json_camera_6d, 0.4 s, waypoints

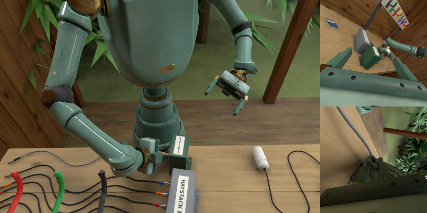R 19 167 773, 61 5 79, 10 -99 -1, 26. L 217 -16 742, -56 66 -50, -79 -60 10, 110. Base. Camera 694, -5 -74 -68
{"right": {"position": [0.019, 0.167, 0.773], "rotation": [-0.788, -0.089, 0.610, 0.102, -0.995, -0.013], "gripper": 0.026}, "left": {"position": [0.217, -0.016, 0.742], "rotation": [0.234, -0.453, -0.860, -0.794, -0.600, 0.100], "gripper": 0.110}, "base": [0.000, 0.000, 0.000]}

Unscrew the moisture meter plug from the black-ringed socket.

{"right": {"position": [0.021, 0.167, 0.773], "rotation": [-0.784, -0.124, 0.608, 0.083, -0.992, -0.095], "gripper": 0.000}, "left": {"position": [0.217, -0.016, 0.742], "rotation": [0.234, -0.454, -0.860, -0.793, -0.600, 0.101], "gripper": 0.110}, "base": [0.000, 0.000, 0.000]}
